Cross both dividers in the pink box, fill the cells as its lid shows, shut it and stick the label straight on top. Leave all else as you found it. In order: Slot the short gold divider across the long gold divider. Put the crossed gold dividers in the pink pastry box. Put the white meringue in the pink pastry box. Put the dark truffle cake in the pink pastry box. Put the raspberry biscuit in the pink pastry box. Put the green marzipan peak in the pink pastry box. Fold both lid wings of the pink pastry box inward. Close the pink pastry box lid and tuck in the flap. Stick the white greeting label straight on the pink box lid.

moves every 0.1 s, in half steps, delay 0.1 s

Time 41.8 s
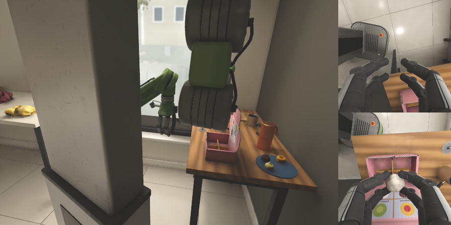C521 R559586444500600500520500598015t519484646i518515646m482516646r482485646e533539375 L497594435500600499542500591023t518520646i518480646m482480647r482520647e435557398

R487586458
R491564469500496500500
R494534483
R497512492
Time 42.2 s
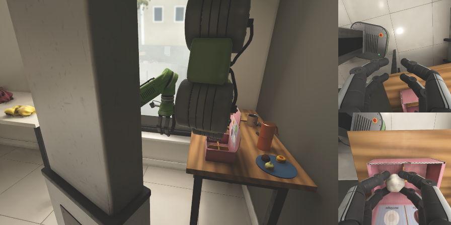C521 R556603437500600500517500599015t519484646i518515646m482516646r482485646e529549366 L497594435500600500542500591023t518520646i518480646m482480647r482520647e435558398

hold
hold
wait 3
R499498498
hold
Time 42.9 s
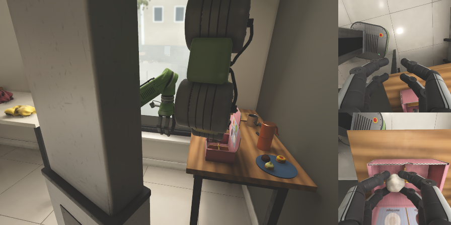C521 R556603436500600500517500599015t519484646i518515646m482516646r482485646e529550365 L497594435500600500542500591023t518520646i518480646m482480647r482520647e435558398

hold
R499518496500502500500
R499536496
R499546496
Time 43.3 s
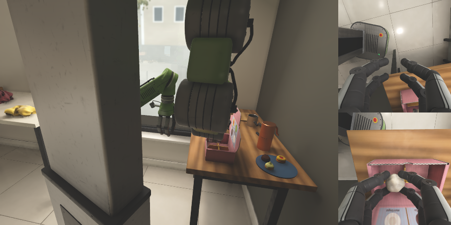C521 R556604436500600500518500598015t519484646i518515646m482516646r482485646e529550365 L497594435500600500542500591023t518520646i518480646m482480647r482520647e435558398

R499542498502502499500
R497534499
R499524498
R499518498
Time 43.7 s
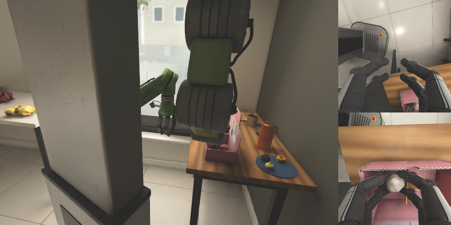C521 R556613436500600500519500598015t519484646i518515646m482516646r482485646e529554364 L497594435500600500542500591023t518520646i518480646m482480647r482520647e435558398

R499514498
hold
hold
hold
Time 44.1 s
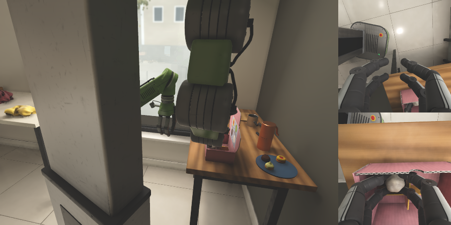C521 R556616436500600500519500598015t519484646i518515646m482516646r482485646e528555364 L497594435500600500542500591023t518520646i518480646m482480647r482520647e435558398

hold
Ri500499500m500498500r500502500
Rt500501500i500499500m500499500r500501500
Rt500499500i500501500m500501500r500499500
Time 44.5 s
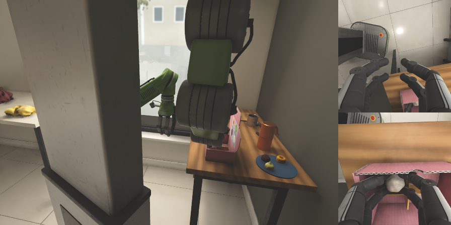C521 R556616436500600500519500598015t519484646i518515646m482516646r482484646e528555364 L497594435500600500542500591023t518520646i518480646m482480647r482520647e435558398

Rt500498500i500502500m500502500r500498500
Rt500497500i500503500m500503500r500497500
Rt500497500i500503500m500503500r500497500
hold
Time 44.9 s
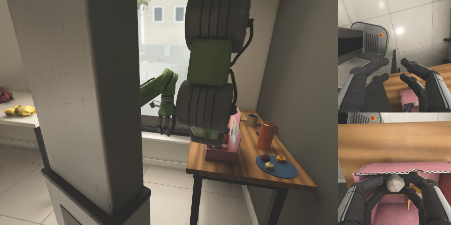C521 R556616436500600500519500598019t519482646i518517646m482518647r482482646e528555364 L497594435500600500542500591023t518520646i518480646m482480647r482520647e435558398

Ri500503500m500502500r500498500
R499494498t500499500m500502500r500498500
R499486498
R499474498t500499500i500501500
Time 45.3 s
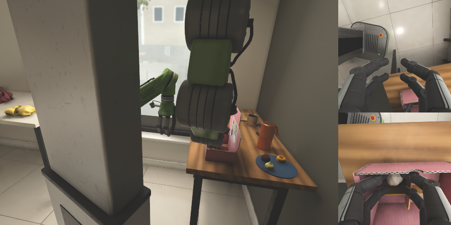C521 R556616436500600500519500598024t519480646i518520646m482520647r482480646e528555364 L497594435500600500542500591023t518520646i518480646m482480647r482520647e435558398

R499460498i500501500
R501450497
R504444499
R506456498
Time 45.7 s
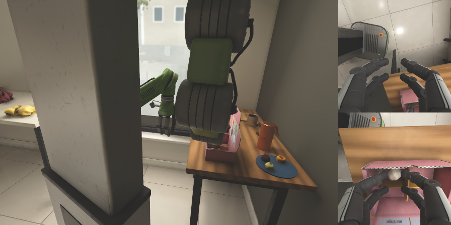C521 R556609436500600500519500598026t519479646i518521646m482521647r482479646e528552364 L497594435500600499542500591023t518520646i518480646m482480647r482520647e435558398

R504478499
hold
hold
hold
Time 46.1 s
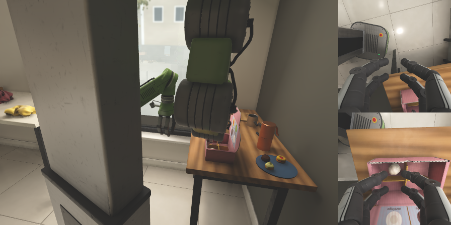C521 R557603436500600500519500598026t519479646i518521646m482521647r482479646e529550364 L497594435500600499542500591023t518520646i518480646m482480647r482520647e435558398

R498470511t500494500i500506500m500506500r500494500
R499438526
R502406540
R506392547500502500500
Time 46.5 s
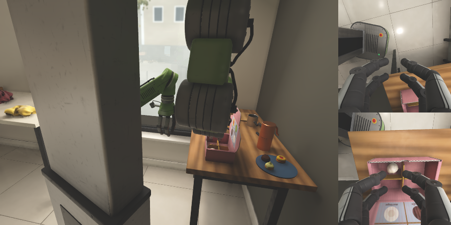C521 R557597438500600500519500598034t519475646i518525646m482525647r482475647e530548367 L497594435500600500542500591023t518520646i518480646m482480647r482520647e435558398

R513382553
R521380552
R532382548500502500500
R547386541500504500500
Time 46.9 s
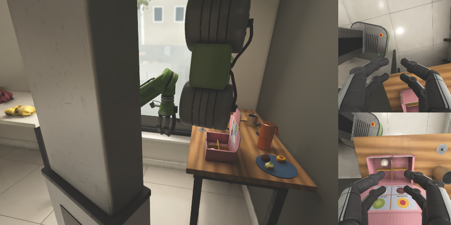C521 R560574449500600500520500598038t519473646i518527646m482527647r482473647e534534380 L497594435500600500542500591023t518520646i518480646m482480647r482520647e435558398

R569396526
R589412510500502500500
R606444483500504500500e551438511 Le500502500
R613474459500504500500
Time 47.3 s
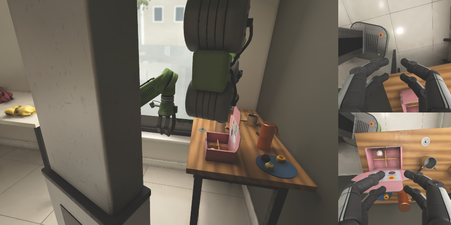C521 R573553455500600500522500598038t519473646i518527646m482527647r482473647e542517389 L497594435500600500542500591023t518520646i518480646m482480647r482520647e435558398

R609512441
R599542432502502499500
R582572432500502500500
R569588437499502498500
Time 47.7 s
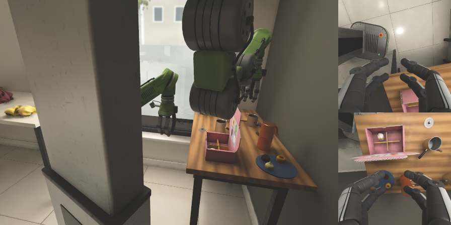C521 R596554445499600500524500597038t519473646i518527646m482527647r482473647e552515386 L498594435500600499542500591023t518520646i518480646m482480647r482520647e435558398

R559602445499502498500
R551608452
R542614457e508564476
R535618462e505558479
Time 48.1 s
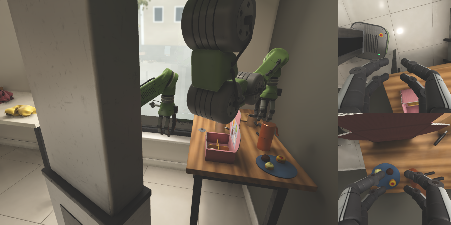C521 R609574433499600500525501597038t519473646i518527646m482527647r482473647e556529380 L497594435500600500542500591023t518520646i518480646m482480647r482520647e435558398

R530618466499502498500e504552482
R528612471
R520592480
R514568484
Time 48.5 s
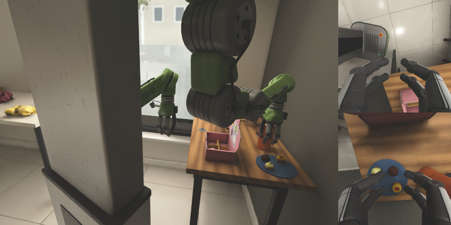C521 R616599426499600499526501597038t519473646i518527646m482527647r482473647e558539376 L498594435500600500542500591023t518520646i518480646m482480647r482520647e435558398

R505536492
hold
hold
hold
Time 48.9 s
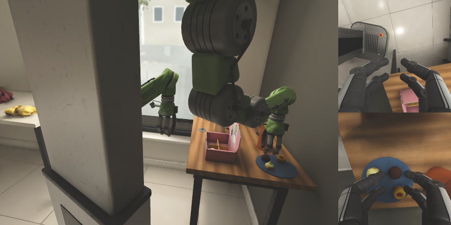C521 R618608424499600499526501597038t519473646i518527646m482527647r482473647e558543376 L498594435500600500542500591023t518520646i518480646m482480647r482520647e435558398

hold
hold
R498498501
hold
R498498501
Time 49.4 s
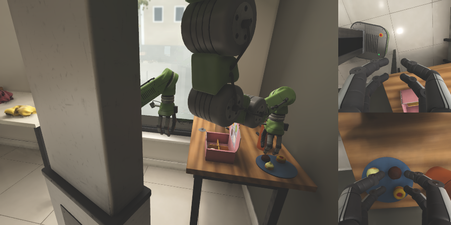C521 R618608424500600499526501597038t519473646i518527646m482527647r482473647e558543376 L498594435500600500542500591023t518520646i518480646m482480647r482520647e435558398

hold
hold
hold
R499520496
R499542496
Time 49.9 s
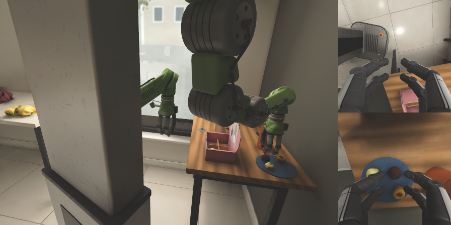C521 R618608424500600499526501597038t519473646i518527646m482527647r482473647e558543376 L498594435500600500542500591023t518520646i518480646m482480647r482520647e435558398

R497552497
R497544499
R497532499502500499500
R497522499
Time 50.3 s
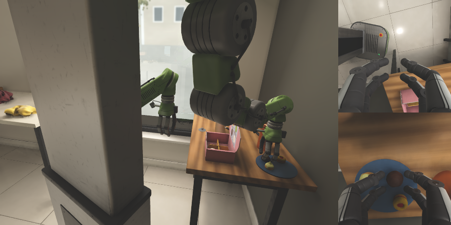C521 R618618424499600499526501597038t519473646i518527646m482527647r482473647e559546376 L498594435500600500542500591023t518520646i518480646m482480647r482520647e435558398

R499510498
hold
hold
hold
Rt500504500i500496500m500495500r500505500
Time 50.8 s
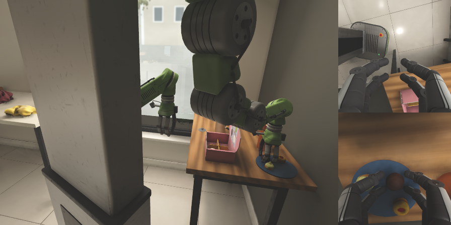C521 R618621424500600500526500597038t519473646i518527646m482527647r482473647e559547376 L498594435500600500542500591023t518520646i518480646m482480647r482520647e435558398

hold
Ri500496500m500495500r500505500
Rt500504500i500496500m500495500r500505500
Ri500496500m500495500r500505500
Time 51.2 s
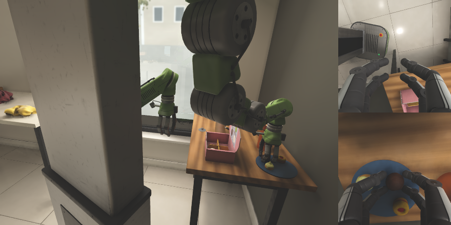C521 R618621424500600500526500597030t519477646i518523646m482522647r482478646e559547376 L498594435500600500542500591023t518520646i518480646m482480647r482520647e435558398

Rt500504500i500496500m500495500r500505500
Rt500504501i500496500m500495500r500505500
Ri500496500m500495500r500505500
Rt500499500i500496500m500499500r500501500
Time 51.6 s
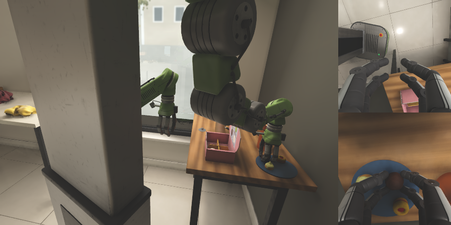C521 R618621424500600500526500597022t519481647i518519646m482518647r482483647e559547376 L498594435500600500542500591023t518520646i518480646m482480647r482520647e435558398

Rt500501499i500499500m500498499r500501499
Rt500505498i500496498m500493497r500506497
Ri500497499r500506498
R497490499i500496499m500494498
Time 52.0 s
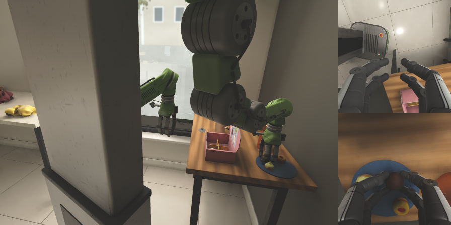C521 R618621424500600500526500597019t519482646i518517646m482516647r482484646e559547376 L498594435500600500542500591023t518520646i518480646m482480647r482520647e435558398

R497474499
R498456501
R497444499r500505499
R497452499
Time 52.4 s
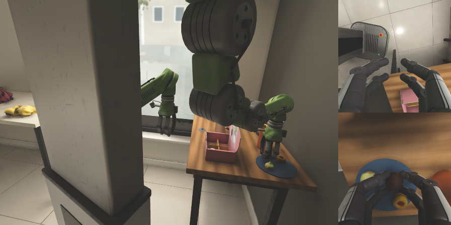C521 R618615424500600500526500597018t519484646i518517646m482516646r482484646e558546375 L498594435500600500542500591023t518520646i518480646m482480647r482520647e435558398

R497474499
hold
hold
hold
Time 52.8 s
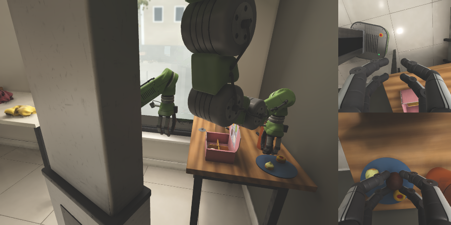C521 R618610424500600500526500597017t519484646i518517646m482516646r482485647e558544375 L498594435500600500542500591023t518520646i518480646m482480647r482520647e435558398

R491468499
R484434502
R477400506e489464500
R470384511500498500500e491450505 Le500500500
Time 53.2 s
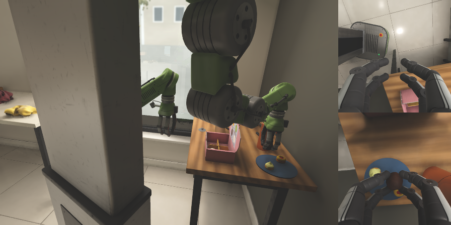C521 R617604424500600500526500597017t519484646i518517646m482516646r482485647e557543375 L498594435500600500542500591023t518520646i518480646m482480647r482520647e435558398

R469374520
R467374527
R464376536498498501500
R458380543
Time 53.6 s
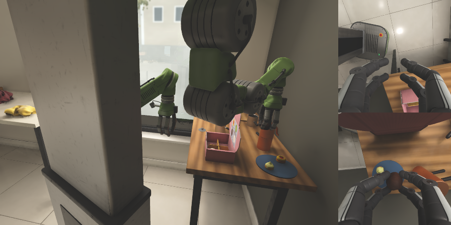C521 R611580428500600500525500597016t519484646i518517646m482515646r482485646e555533376 L498594435500600500542500591023t518520646i518480646m482480647r482520647e435558398

R448388551501498502500
R438396559501498502500
R423414562500496500500
R409436565t500501500i500496498r500505498
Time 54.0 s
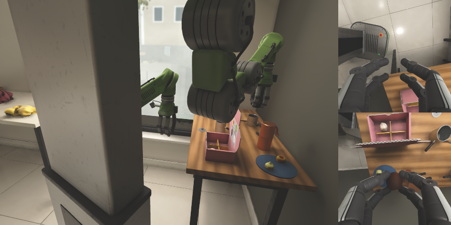C521 R601557438500600500523500597016t519484646i518516646m482515646r482485646e553519382 L498594435500600500542500591023t518520646i518480646m482480647r482520647e435558398

R395470562
R388502556501498502500e456502520 Le501502502
R392540543501496502500e455532510
R402570529e458556501 Le499494498
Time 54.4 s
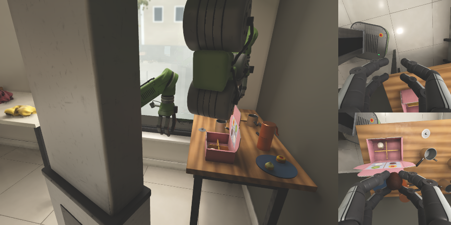C521 R578551452500600500521500598016t519484646i518515645m482515646r482485646e545514388 L497594435500600500542500591023t518520646i518480646m482480647r482520647e435558398

R420596514e462570490
R437610504
R456622495500498500500
R471622489
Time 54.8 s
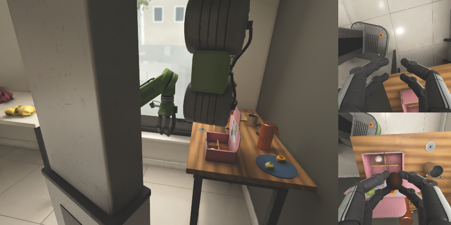C521 R563571456500600500520500598016t519484646i518515645m482515646r482485646e537527387 L497594435500600499542500591023t518520646i518480646m482480647r482520647e435558398

R484624485503498501500
R491618482t499502499i500498499m500496499
R498596482
R499570485
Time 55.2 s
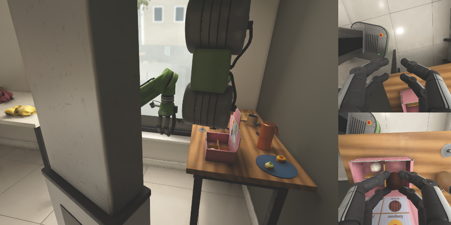C521 R560596453500600500519500598016t519484646i518516645m482515646r482485646e534543382 L497594435500600499542500591023t518520646i518480646m482480647r482520647e435558398

R499536492
R501512496
hold
hold
hold
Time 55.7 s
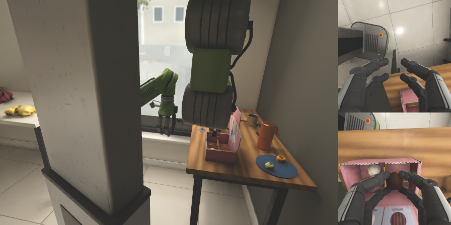C521 R560603452500600501519499598016t518484646i518516645m482515646r482485646e534548379 L497594435500600499542500591023t518520646i518480646m482480647r482520647e435558398

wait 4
R497518499
R496538499
R494546500
R496542501
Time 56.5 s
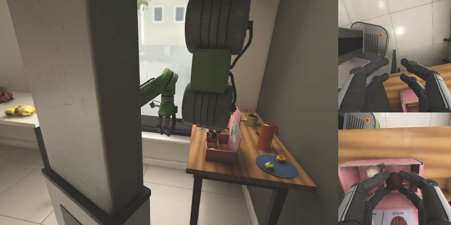C521 R559607452500600500519500598016t518484646i518516645m482515646r482485646e534550379 L497594435500600500542500591023t518520646i518480646m482480647r482520647e435558398

R497534499
R497524499
R497516499
R499512498
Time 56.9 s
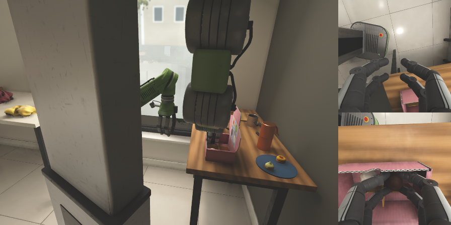C521 R559614452500600500519500598016t518484646i518516645m482515646r482485646e533552379 L497594435500600500542500591023t518520646i518480646m482480647r482520647e435558398

R499508498
hold
hold
R499498498
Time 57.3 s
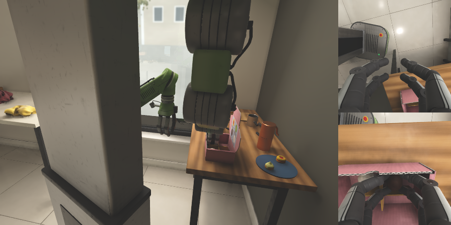C521 R559616452500600501519499598016t518484646i518516645m482515646r482485646e533553379 L497594435500600500542500591023t518520646i518480646m482480647r482520647e435558398

Rt500501500i500498500m500497499r500503499
Ri500499500m500499500r500501500
Rt500499500i500501500m500501500r500499500
Rt500499500i500501500r500499500
Rt500498500i500502500m500502500r500498500
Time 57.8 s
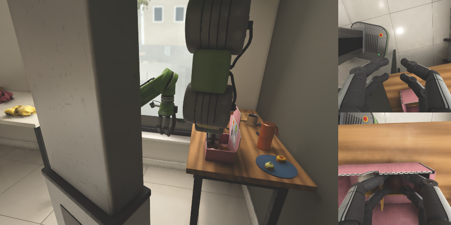C521 R559616452500600501519499598017t518483646i518516646m482516647r482485646e533553379 L497594435500600500542500591023t518520646i518480646m482480647r482520647e435558398

Rt500497500i500503500m500503500r500497500
hold
Rm500503500r500496500
R499498498t500499500m500503500
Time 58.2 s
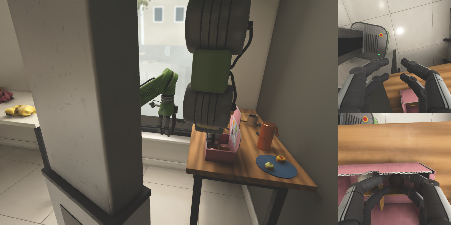C521 R559616452500600501519499598023t518480646i518519646m482519647r482482646e533553379 L497594435500600499542500591023t518520646i518480646m482480647r482520647e435558398

R499490498t500499500i500501501
R499480498i500501501
R499466498i500501501
R501454497i500501500
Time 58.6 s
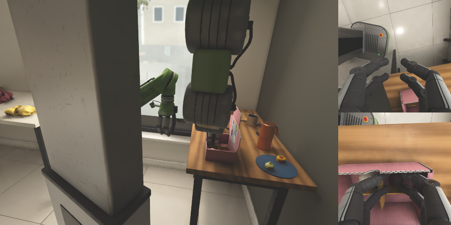C521 R559615452500600501519499598025t518479646i518521646m482521647r482479647e533552379 L497594435500600499542500591023t518520646i518480646m482480647r482520647e435558398

R504446499
R506448498
R503466497
R501486497
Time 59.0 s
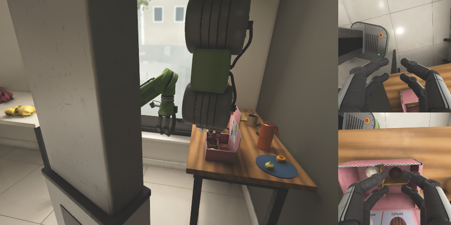C521 R560605452500600501519499598026t518479646i518521646m482522647r482479647e534549379 L497594435500600499542500591023t518520646i518480646m482480647r482520647e435558398

hold
hold
R499470503t500497500i500503500m500503500r500497500
R498436507t500494500i500505500m500505500r500494500
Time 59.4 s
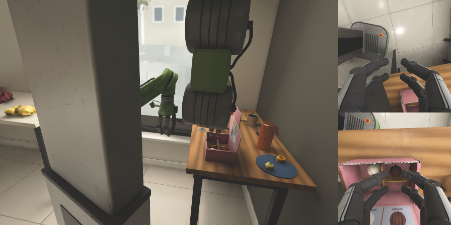C521 R560603452500600501519499598026t518479646i518521646m482522647r482479647e534549379 L497594435500600499542500591023t518520646i518480646m482480647r482520647e435558398

R500404513500502500500i500505500m500505500e506450523
R503388514
R508376516500504500500
R516378515500504500500
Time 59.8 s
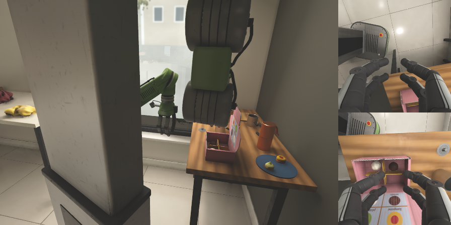C521 R560586454500600501520499598037t518473646i518526647m482526647r482474647e535540383 L497594435500600499542500591023t518520646i518480646m482480647r482520647e435557398

R528378513500506500500
R541382507498506501500
R563396492498508501500
R582416474500508500500
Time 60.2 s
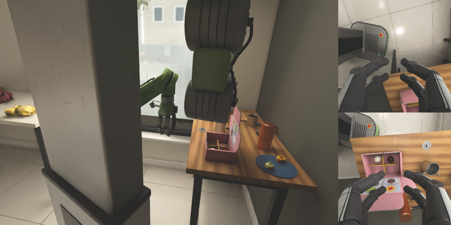C521 R566561457500600501524499597038t518473646i518527647m482527647r482473647e539524389 L497594435500600499542500591023t518520646i518480646m482480647r482520647e435557398

R596450454499508498500
R601480438499508498500
R601510427500508500500
R597532427500506500500e534510464 Le503502501
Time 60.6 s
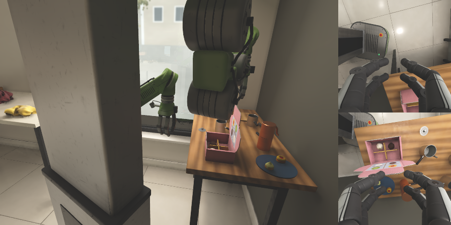C521 R585550449500600501529499596038t518473646i518527647m482527647r482473647e547514387 L497594435500600499542500591023t518520646i518480646m482480647r482520647e435557398

R592552430499504498500e531522468
R584566440499504498500e531532474
R579578448499504498500
R577586455499504498500
